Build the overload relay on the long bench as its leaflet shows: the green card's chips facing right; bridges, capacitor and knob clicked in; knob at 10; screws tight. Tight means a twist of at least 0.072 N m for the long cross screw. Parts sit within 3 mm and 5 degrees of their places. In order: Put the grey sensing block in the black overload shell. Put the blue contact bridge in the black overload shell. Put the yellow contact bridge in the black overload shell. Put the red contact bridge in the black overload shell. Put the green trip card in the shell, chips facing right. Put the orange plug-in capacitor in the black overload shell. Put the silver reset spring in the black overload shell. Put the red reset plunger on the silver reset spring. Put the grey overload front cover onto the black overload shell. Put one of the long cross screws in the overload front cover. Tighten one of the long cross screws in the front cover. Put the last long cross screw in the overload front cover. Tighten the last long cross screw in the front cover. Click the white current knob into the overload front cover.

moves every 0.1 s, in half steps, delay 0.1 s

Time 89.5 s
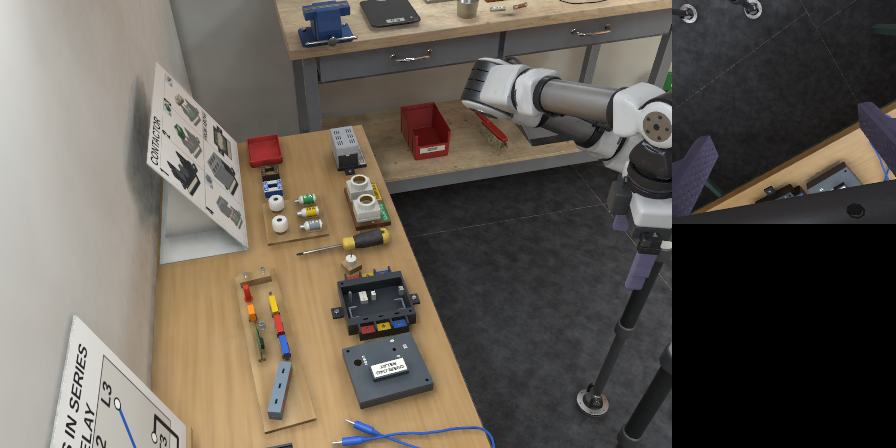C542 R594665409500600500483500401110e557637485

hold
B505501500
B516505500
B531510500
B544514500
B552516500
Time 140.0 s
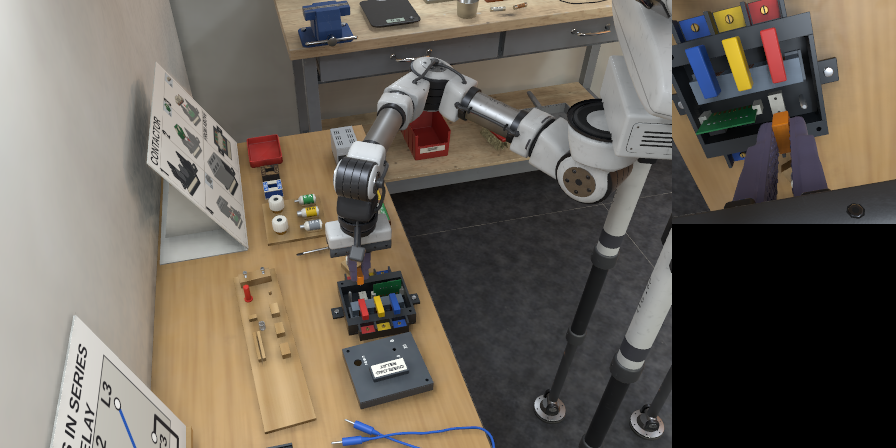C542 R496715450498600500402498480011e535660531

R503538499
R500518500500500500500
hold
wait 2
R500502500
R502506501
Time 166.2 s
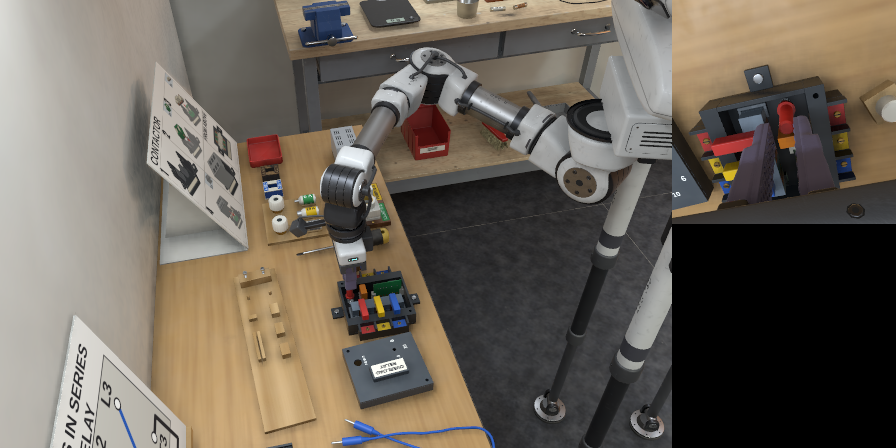C542 R492717447500600500481500598017e534653527

R540496395500494500527
R544500390500494500500
R542500389500494500500
R539506397500494500500
R533512412
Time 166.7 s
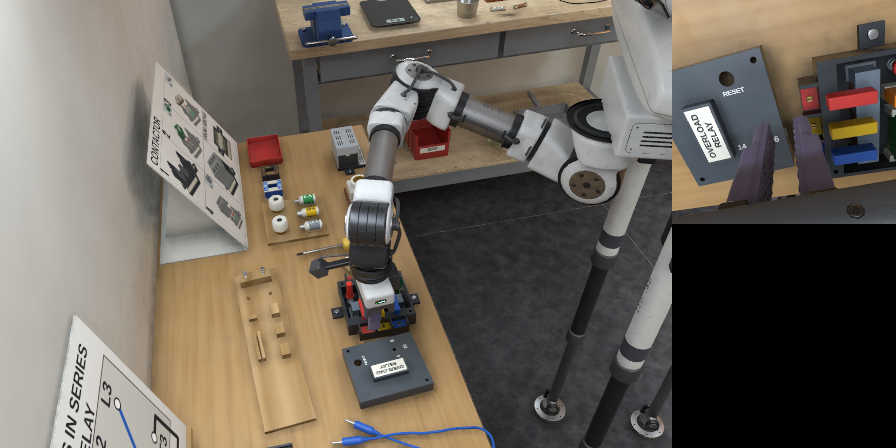C542 R502715419500600501475499597017e524650507

R523522440498498499500
R513526466498498499500
R506520487
R501508496
hold
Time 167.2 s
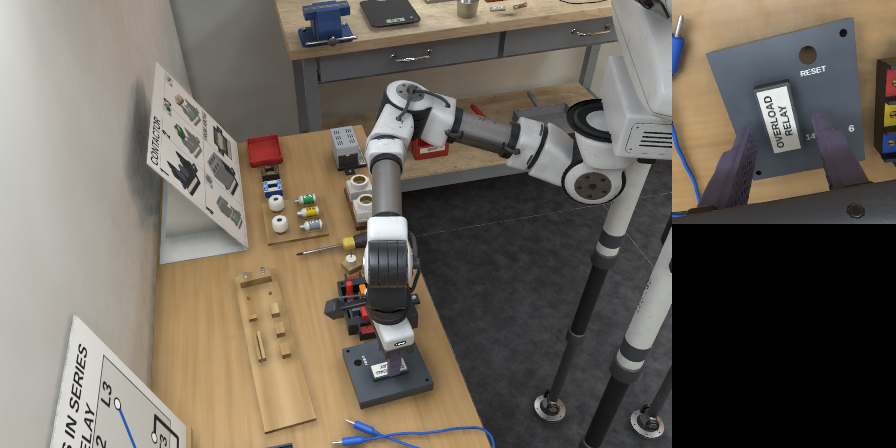C542 R507720405500600500473500596044e520652494

hold
R501512498
R501526496
R501530496
R501524498500500500460
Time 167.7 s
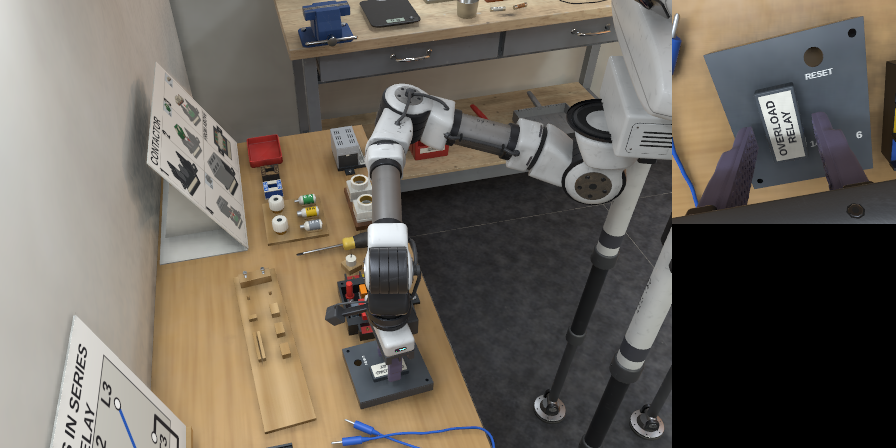C542 R508724404500600500473500596044e520654494

R500514500500502500460
R500506500500502500460
R498500499500500500500
hold
R500500500500500500470
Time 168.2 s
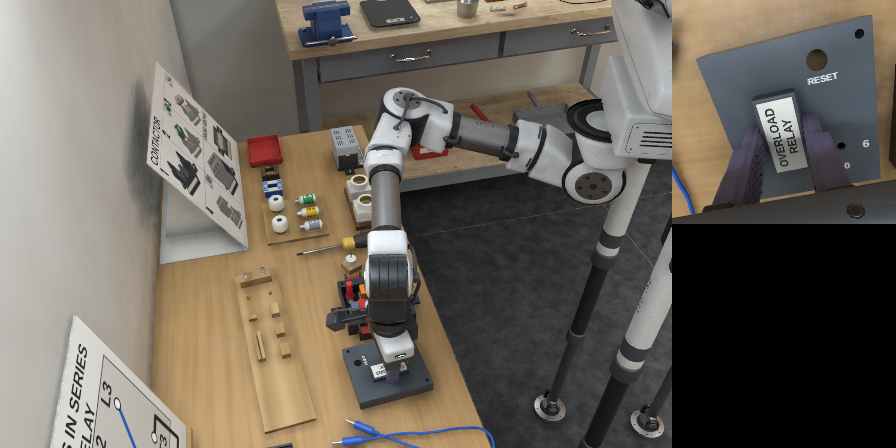C542 R507726404500600500473500596030e519655493

R500496500
R499478502
R500456506
R498432525
R495420549500502500500e520468548
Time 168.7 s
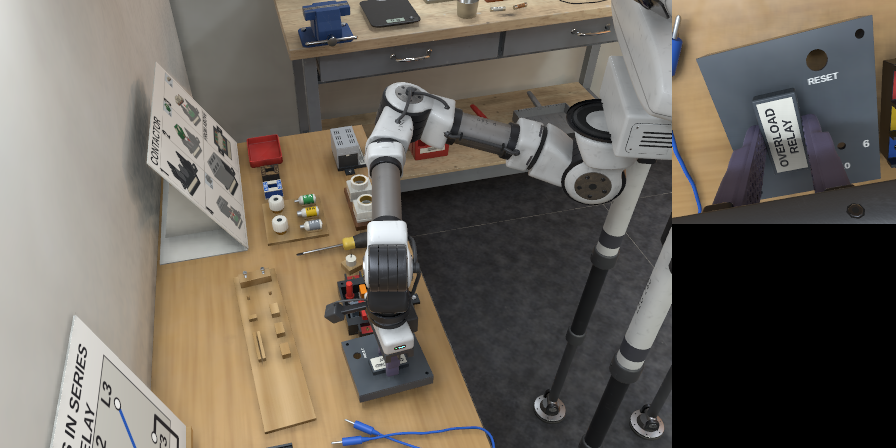C542 R508720405500600500473500596030e520653494

R491434581500506500500
R490462604500506500500
R490484616502506501500
R490498616503508499500
R490514598501506498500
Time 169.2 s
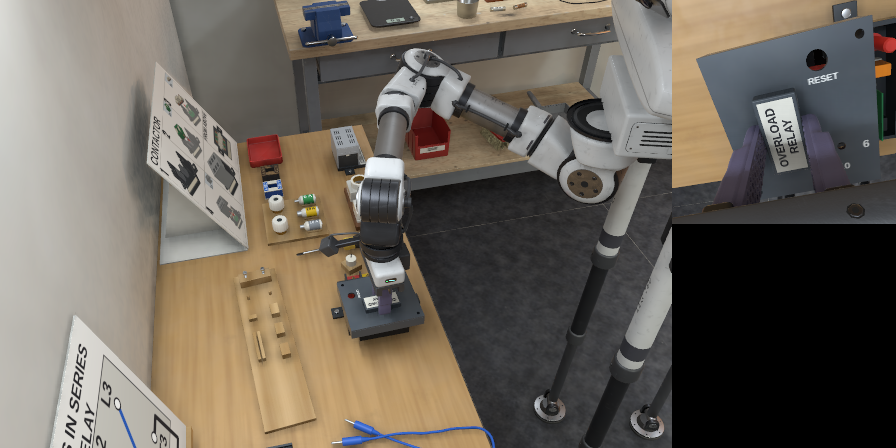C542 R505708430499600500478500598030e529647515

R493528575500504500500
R495534541
R498532514
R500522500
hold
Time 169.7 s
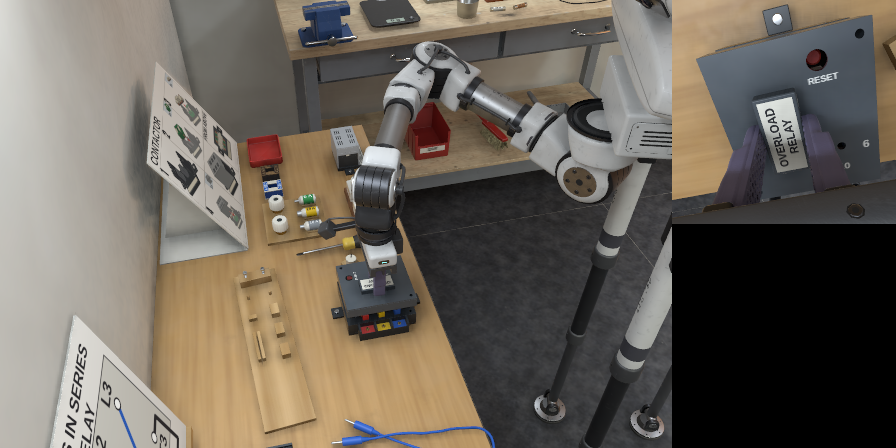C542 R504715443500600500480500598030e536650528

hold
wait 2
R498502499
R498504499
R501504498
R500502500
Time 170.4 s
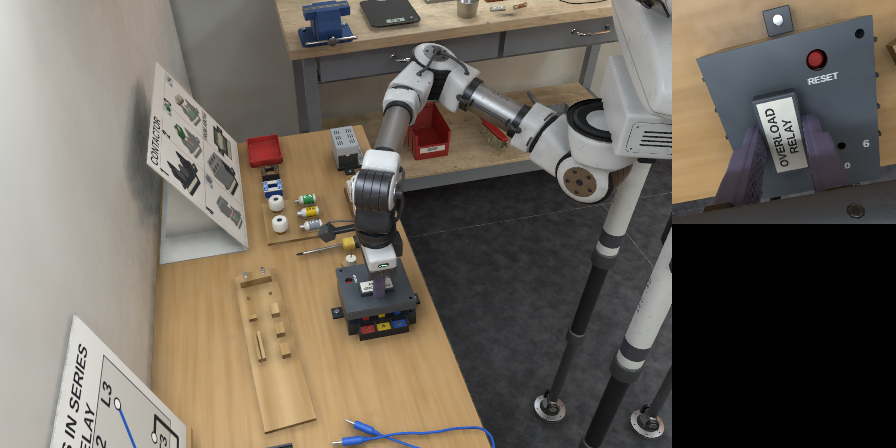C542 R504716443499600500481500598030e535651528

R500502500
R500506500
R500508500
R500508500
R500506500
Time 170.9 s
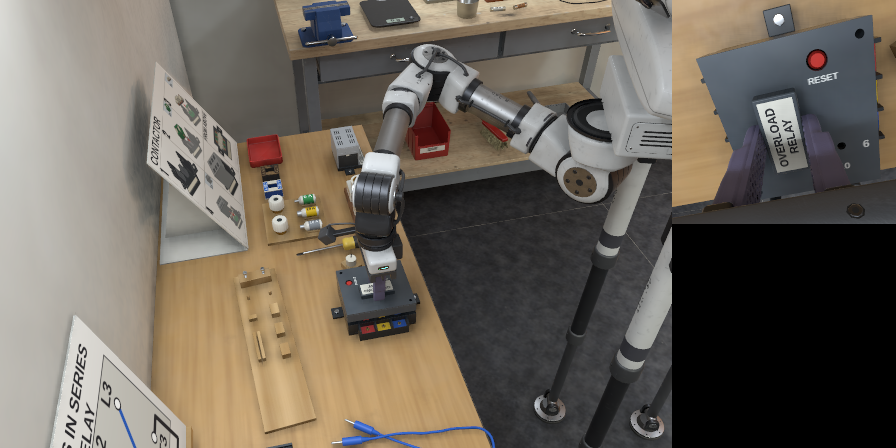C542 R504718443499600500481500598030e535652528

R500504500
R500502500
R500504500
R500506500
R502508501
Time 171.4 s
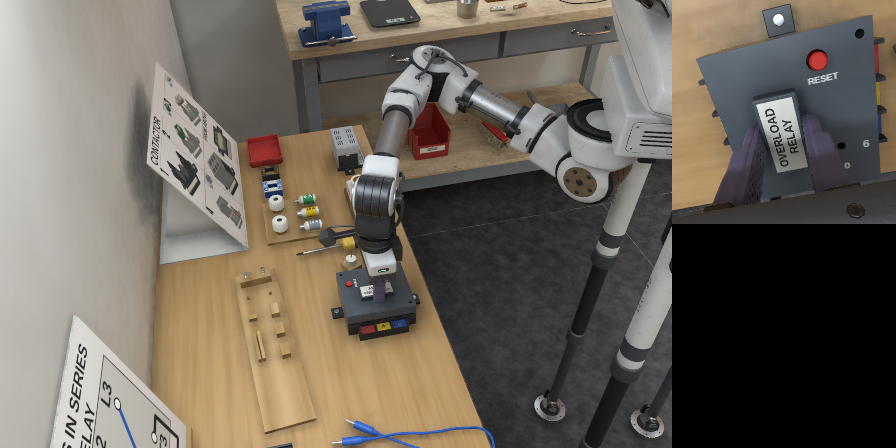C542 R504719443499600500481500598030e535652528

R500500500500500500500
R500498500501500498500
hold
hold
hold
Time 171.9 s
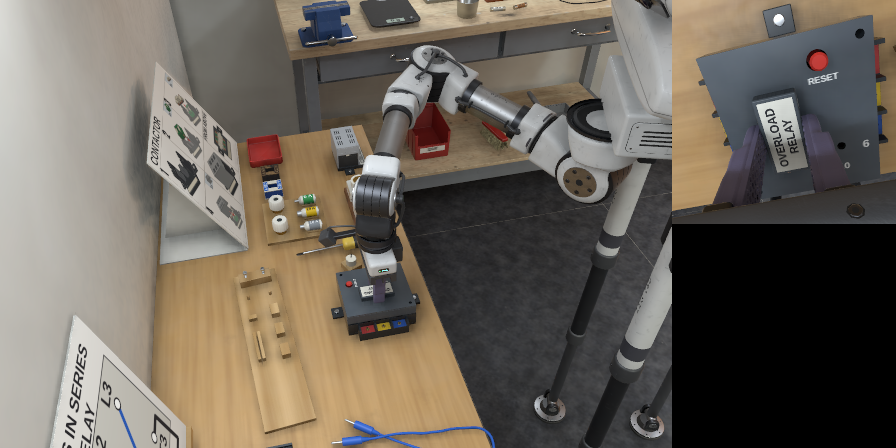C542 R504719443499600500481500598030e535652528

hold
hold
R499498502501502498500
R501496503
R502498501500500500500
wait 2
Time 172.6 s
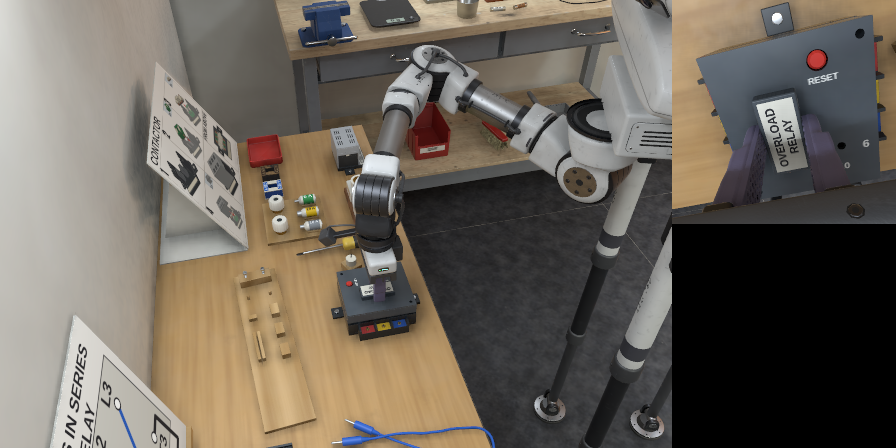C542 R504719443500600500481500598030e535652528

R500502500
hold
R500504500
R500504500
R500506500
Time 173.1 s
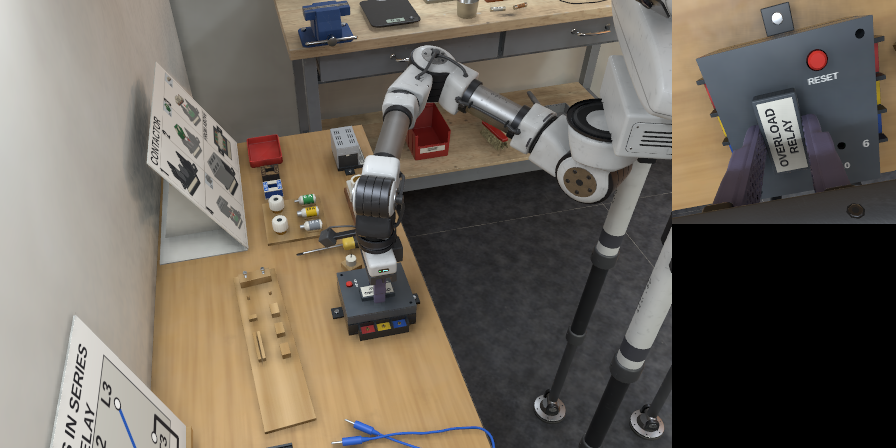C542 R504719443500600500481500598030e535652528

R500506500
R500508500
R500500500
hold
hold
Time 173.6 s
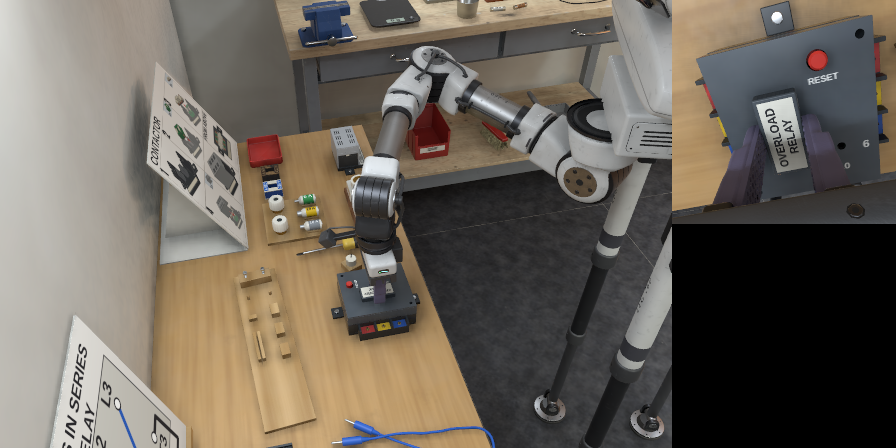C542 R504720443500600500481500598030e535652528

hold
hold
hold
R500500500500500500510
R500500500500500500506
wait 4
R497492501
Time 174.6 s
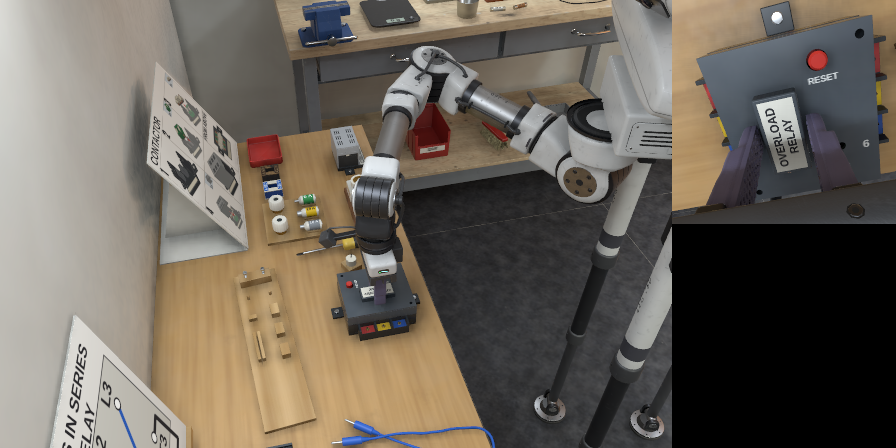C542 R504720443500600500481500598036e535652528

R496478501500498500500
R482472505500484500500
R453480514500460500500
R428492521500440500500
R412498524500428500500
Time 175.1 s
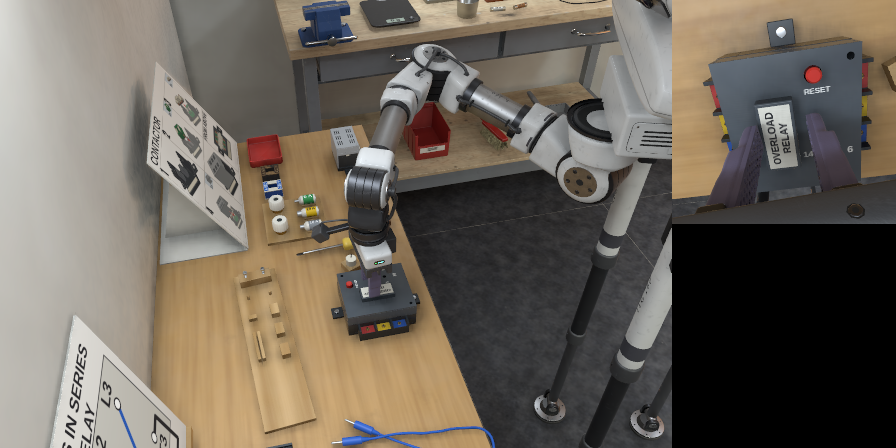C542 R501715444500600500473500596036e535652528

R410500526500424500488
R407500527499424502500
R407500527499424502500
R407500527499422502500
R408500525499422502500
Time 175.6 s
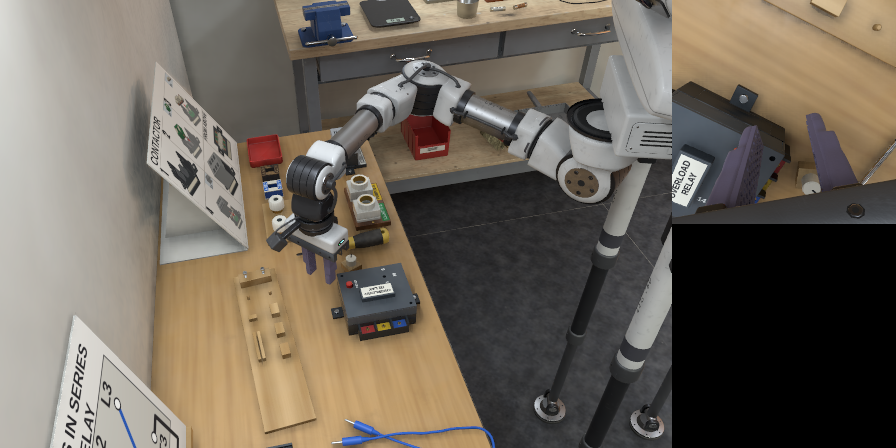C542 R475715452500600500415500553036e530659524

R410500526501422503500
R408500525501422503500
R408502525500424500500
R414504525500428500500
R424508522499436502500
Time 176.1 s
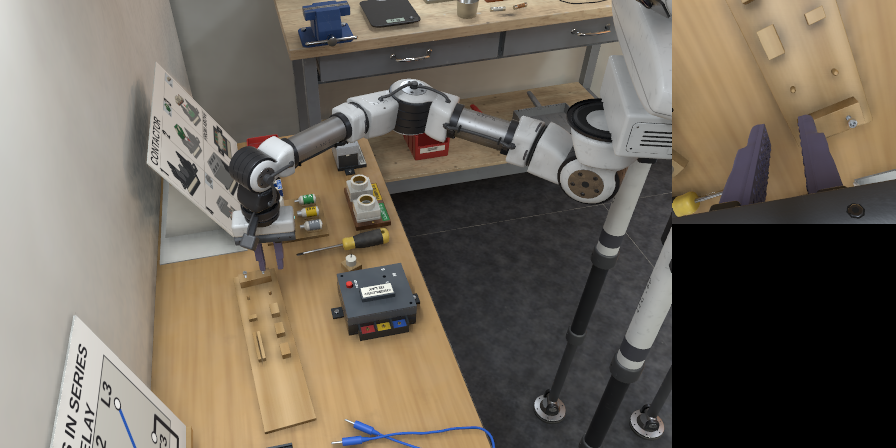C542 R451715459501600500401501485024e524663513

R441514515501450504500
R463522509501470503500
R482522505501486503500
hold
hold
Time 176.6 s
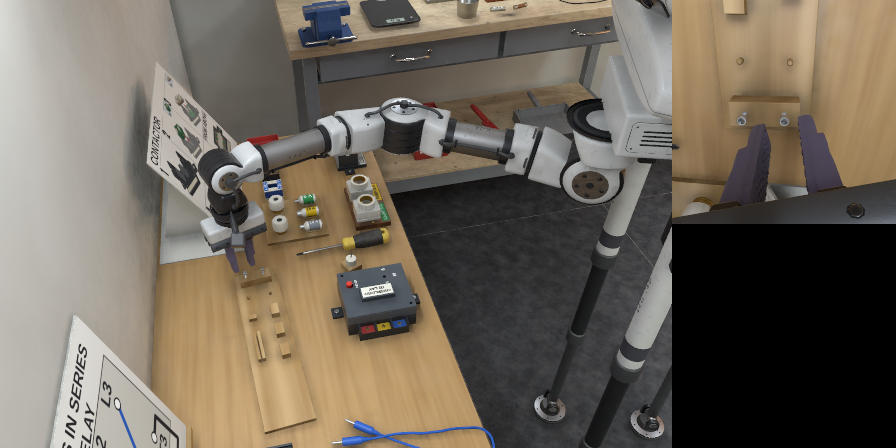C542 R439718463501600500414501450024e520666503

R500498500500500500500
hold
hold
R500510500
R502520501
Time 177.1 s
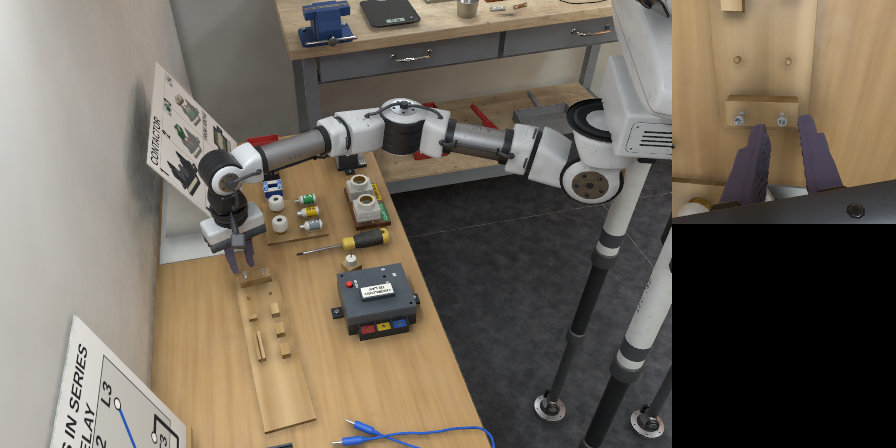C542 R438719463500600500414500449024e519666503

R502524501
R500520500500500500477
R500512500
hold
hold
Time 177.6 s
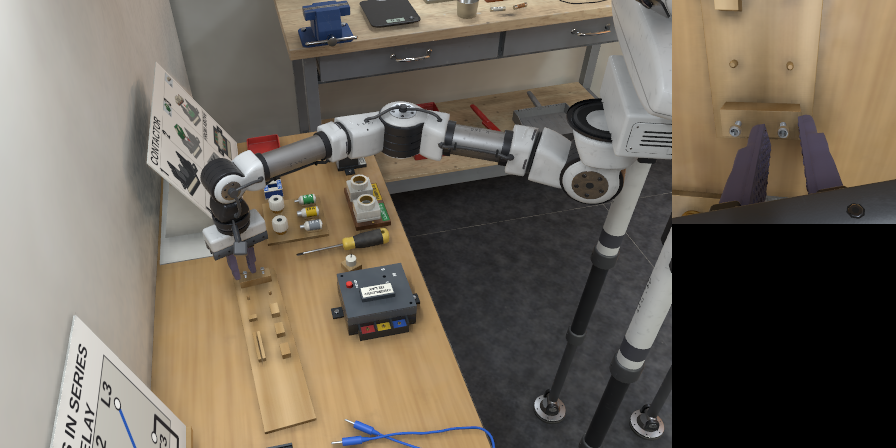C542 R438724463500600500414500449024e520668504

hold
hold
R499496502
R499482502
R503464499500498500500
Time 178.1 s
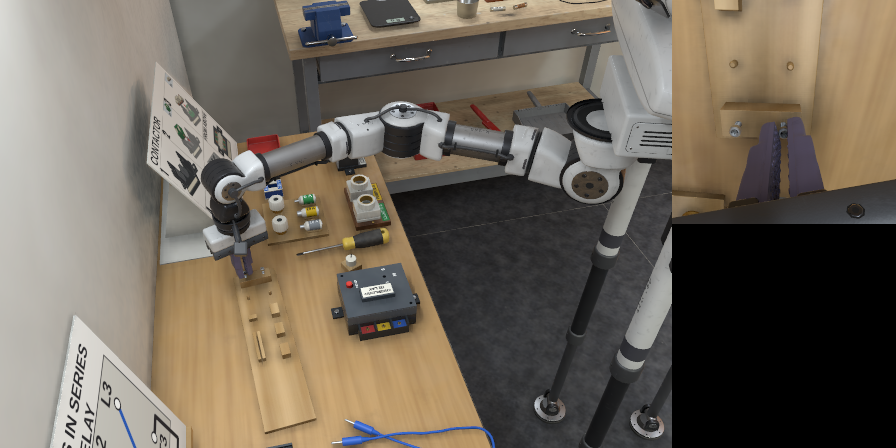C542 R438724464500600500414500449008e520668504

R516444495500488500500
R535434490500476500500
R565442481500454500500
R591462470500434500500
R605482467501424498500
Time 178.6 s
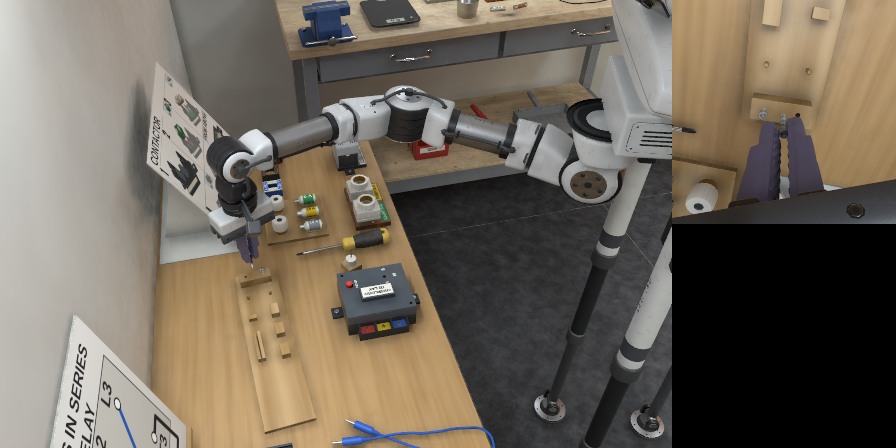C542 R443711462499600500421499438008e522661509

R610494466501422498500
R610498466499420497500
R610500466499420497500
R610502466501420498500
R610502466501420498500
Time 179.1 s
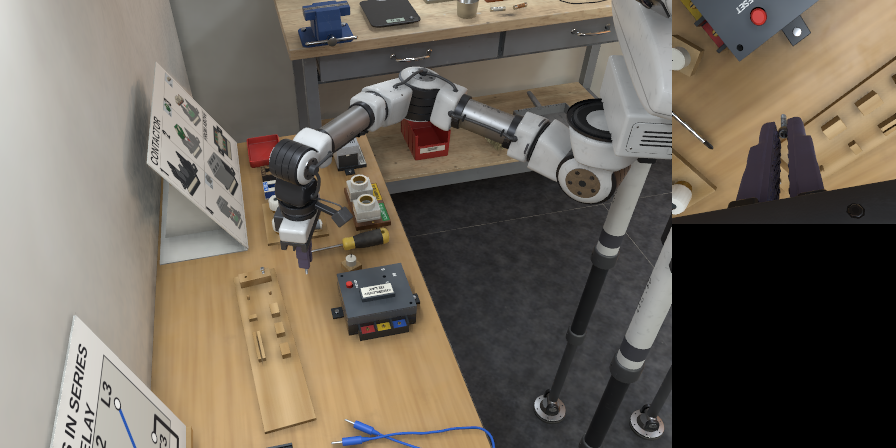C542 R474708452499600500487500401008e529660523

R610502466501420498500
R610502464501420498500
R610502464501422498500
R607502467501422498500
R596502470501430498500
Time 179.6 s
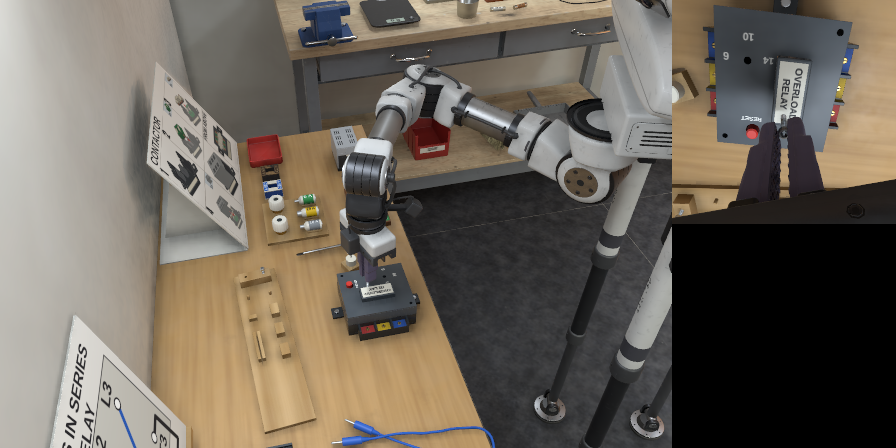C542 R503708442499600500557501418008e532661527

R578506474499442497500
R545518483499466497500
R517526493
R503520499
R500508500500500500500
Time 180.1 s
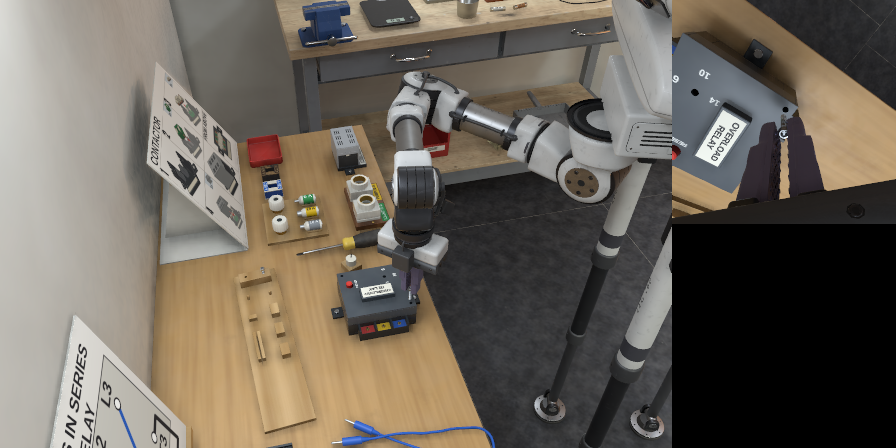C542 R519711437500600500585500448008e530665526

hold
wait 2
R502502501
R504504499
hold
R500504500
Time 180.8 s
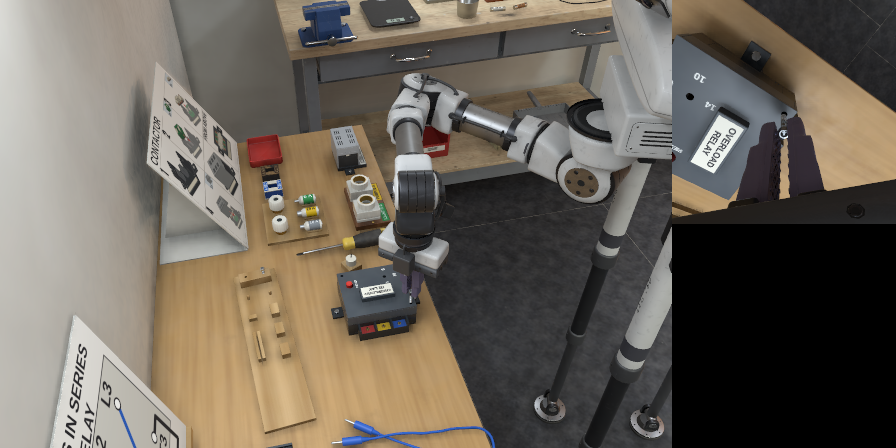C542 R520712437500600500585500448008e530665526

R500504500
R500506500
R500508500
R500510500
R500512500
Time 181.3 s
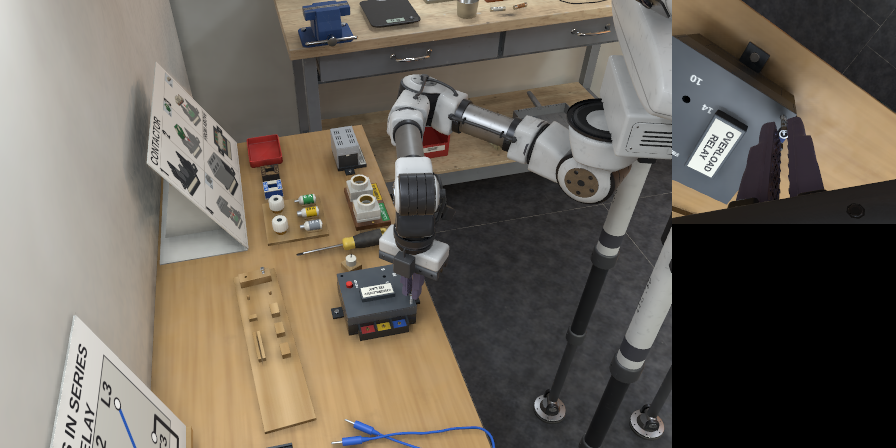C542 R520714437500600500585500448008e530666526

R500512500
R500512500
R500510500
R500510500
R500510500
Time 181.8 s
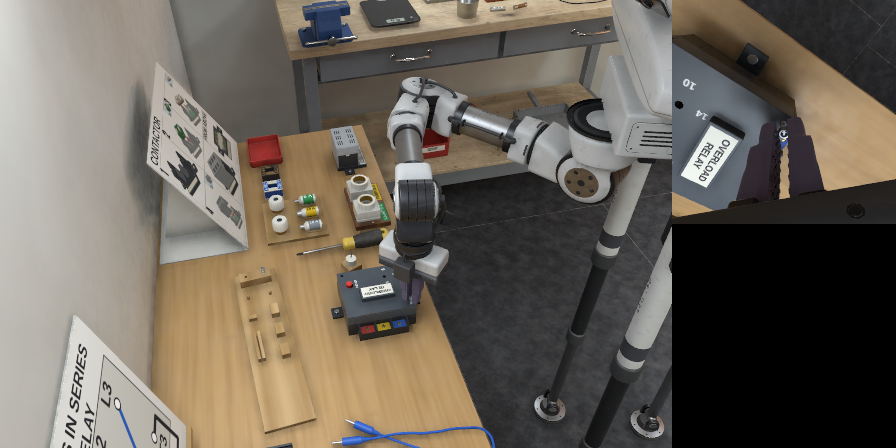C542 R520717437500600500585500448008e530668526

R500508500
R500504500
R500502500
R500504500
R500506500
